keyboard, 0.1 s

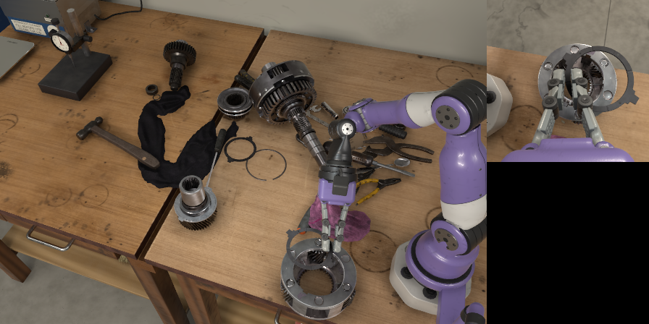R 126 712 382, -11 65 -75, -99 -3 13, 7. Camera 860, -4 77 63, 100 5 0

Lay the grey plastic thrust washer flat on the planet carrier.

> d4 f9 s4 q1 x1
